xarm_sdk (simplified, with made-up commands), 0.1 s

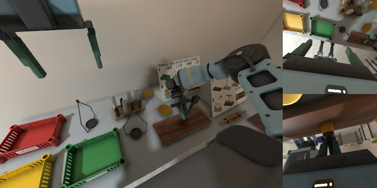R 380 -400 87, -77 0 -64, 0 -100 0, 16. L 431 36 455, 0 0 -100, 0 -100 0, 110. Base. Camera 177 -33 552, 69 -29 -66, -39 -92 0
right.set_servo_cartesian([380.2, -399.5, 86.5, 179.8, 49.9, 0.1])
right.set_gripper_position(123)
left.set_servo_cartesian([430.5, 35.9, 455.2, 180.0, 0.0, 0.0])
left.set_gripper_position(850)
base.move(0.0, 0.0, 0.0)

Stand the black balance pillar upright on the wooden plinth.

right.set_servo_cartesian([380.2, -399.6, 87.5, 179.8, 49.9, 0.1])
right.set_gripper_position(0)
left.set_servo_cartesian([430.7, 35.9, 455.7, 180.0, 0.0, 0.0])
base.move(0.1, 0.0, 0.0)
